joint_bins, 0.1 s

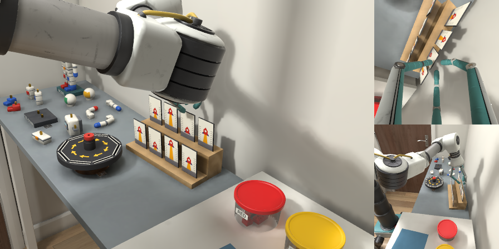R joints 70 20 -80 88 53 -84 68, 701 -21 181, 33 0 -94, 94 -1 33, 26, tips 0 -19 200, 16 10 200, -17 10 200. Torso joints 474. Base. Camera 28 -644 583, 65 61 -45, 69 -72 4

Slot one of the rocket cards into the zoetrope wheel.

128 127 128 125 129 129 126 38 128 128 128 128 128 128 128 128 128 128 128 128 128
